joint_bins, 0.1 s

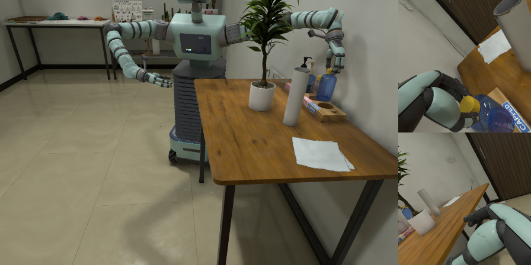R joints 107 61 -105 92 37 36 114, 608 -22 804, -38 90 -21, 92 39 0, 80, tips 12 -7 104, 18 85 106, 4 85 105. L joints 122 95 -103 46 129 -70 17, 622 661 915, 0 -1 -100, -92 -39 1, 21, tips 13 -23 104, 20 -56 105, 5 -56 104. Torso joints 69. Base. Camera 1696 365 1180, -85 -18 -49, -22 97 2

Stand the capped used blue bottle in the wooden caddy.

128 128 128 128 128 128 128 255 128 128 128 128 128 128 128 128 128 129 128 126 128 121 128 142 19 128 128 128 128 128 128 128 128 128 128 128 128 128
